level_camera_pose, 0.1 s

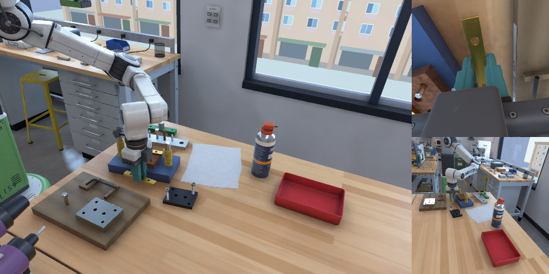R -195 620 768, -1 100 0, -42 0 -91, 17. Base. Camera 667, 2 51 86, 100 -4 0
R451655442499600500458500409017 B500500500

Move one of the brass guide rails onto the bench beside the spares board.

R455659441499600500475500403009
